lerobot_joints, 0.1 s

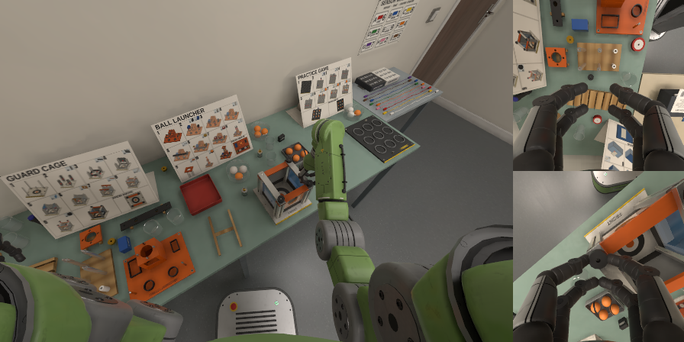R joints 6 1 49 61 122 145 34, 533 -248 170, 0 0 -100, 15 99 0, 21, tips 18 -18 147, 18 19 147, -18 7 142, -18 -7 142. L joints 70 -5 86 36 70 -159 27, 232 617 284, 0 -1 -100, -89 -46 0, 30, tips 18 23 146, 18 -23 147, -18 -23 147, -18 23 146. Torso joints 824. Base. Camera 106 -3 841, 58 -4 -81, -6 -100 0
{"right_j1.pos": 6.5, "right_j2.pos": 1.5, "right_j3.pos": 49.1, "right_j4.pos": 61.1, "right_j5.pos": 122.0, "right_j6.pos": 145.2, "right_j7.pos": 34.3, "right_grip.pos": 16, "right_thumb_x.pos": 17.9, "right_thumb_y.pos": -18.2, "right_thumb_z.pos": 147.0, "right_index_x.pos": 18.4, "right_index_y.pos": 18.5, "right_index_z.pos": 146.8, "right_middle_x.pos": -18.4, "right_middle_y.pos": 6.8, "right_middle_z.pos": 142.4, "right_ring_x.pos": -18.4, "right_ring_y.pos": -7.1, "right_ring_z.pos": 142.4, "left_j1.pos": 70.4, "left_j2.pos": -5.1, "left_j3.pos": 85.9, "left_j4.pos": 35.9, "left_j5.pos": 70.3, "left_j6.pos": -159.4, "left_j7.pos": 27.2, "left_grip.pos": 24, "left_thumb_x.pos": 18.3, "left_thumb_y.pos": 23.2, "left_thumb_z.pos": 146.2, "left_index_x.pos": 18.4, "left_index_y.pos": -23.3, "left_index_z.pos": 146.7, "left_middle_x.pos": -18.4, "left_middle_y.pos": -23.3, "left_middle_z.pos": 146.6, "left_ring_x.pos": -18.4, "left_ring_y.pos": 23.1, "left_ring_z.pos": 146.4, "t1.pos": 824.3, "forward.pos": 0.0, "left.pos": 0.0, "turn_left.pos": 0.0}

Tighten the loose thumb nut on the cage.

{"right_j1.pos": 7.5, "right_j2.pos": 3.2, "right_j3.pos": 44.2, "right_j4.pos": 65.8, "right_j5.pos": 119.0, "right_j6.pos": 148.8, "right_j7.pos": 58.3, "right_grip.pos": 5, "right_thumb_x.pos": 18.0, "right_thumb_y.pos": -6.9, "right_thumb_z.pos": 142.8, "right_index_x.pos": 17.4, "right_index_y.pos": 2.5, "right_index_z.pos": 140.8, "right_middle_x.pos": -18.4, "right_middle_y.pos": 5.5, "right_middle_z.pos": 141.6, "right_ring_x.pos": -18.4, "right_ring_y.pos": -5.7, "right_ring_z.pos": 141.6, "left_j1.pos": 70.4, "left_j2.pos": -5.1, "left_j3.pos": 85.9, "left_j4.pos": 35.9, "left_j5.pos": 70.3, "left_j6.pos": -159.4, "left_j7.pos": 27.1, "left_grip.pos": 24, "left_thumb_x.pos": 18.3, "left_thumb_y.pos": 23.2, "left_thumb_z.pos": 146.1, "left_index_x.pos": 18.4, "left_index_y.pos": -23.4, "left_index_z.pos": 146.7, "left_middle_x.pos": -18.4, "left_middle_y.pos": -22.7, "left_middle_z.pos": 146.5, "left_ring_x.pos": -18.4, "left_ring_y.pos": 23.2, "left_ring_z.pos": 146.4, "t1.pos": 824.3, "forward.pos": 0.1, "left.pos": -0.1, "turn_left.pos": 0.0}
